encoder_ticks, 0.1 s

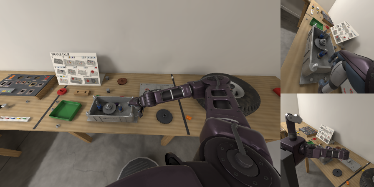R joints 73 54 -103 124 33 -49 57, 430 -99 140, 1 0 -100, 83 56 1, 37, tips 13 5 96, 13 74 96, 5 36 63, -8 34 56, -18 32 50. Torso joints 805. Base. Head -20 50. Camera 124 -28 672, 60 -22 -77, -34 -94 0
2879,2663,873,3461,2425,1496,2696,37,13,5,96,13,74,96,5,36,63,-8,34,56,-18,32,50,805,0,0,2048,1820,2617

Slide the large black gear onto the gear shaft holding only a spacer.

2813,2767,883,3498,2336,1515,2743,37,13,5,96,13,74,96,5,36,63,-8,33,56,-18,32,50,805,0,0,2048,1821,2617
